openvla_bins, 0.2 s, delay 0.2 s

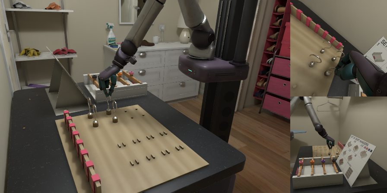R -174 -13 1001, -3 93 37, -88 15 -45, 0, tips 15 39 124, 17 52 126, 6 44 69, -9 37 63, -20 39 55. Base. Camera 1223, 3 -93 -37

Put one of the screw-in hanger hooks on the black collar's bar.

128 123 126 128 128 128 1 128 128 128 128 128 128 128 128 128 128 128 128 128 128 128 128 128 128
